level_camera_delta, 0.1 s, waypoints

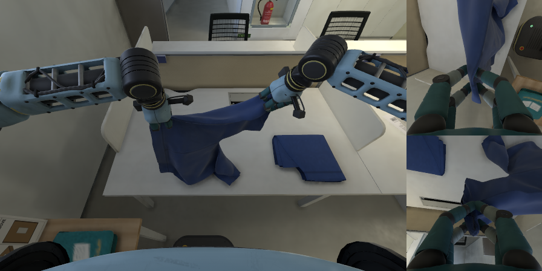R 220 394 402, -9 92 37, -98 0 -22, 0, tips 19 -2 131, 19 6 132, -19 8 130, -19 -9 130. L -121 393 329, -5 95 32, 13 32 -94, 0, tips 19 -1 129, 19 -14 134, -19 -8 133, -19 8 133. Base. Head 0 55. Camera 1574, 0 82 57, 100 0 0

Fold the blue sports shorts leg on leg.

R496513514502501500501t500529479i500458463m500464471r500537472 L495513508501502500500t500474481i500549461m500543463r500457464 B499500500 E500495
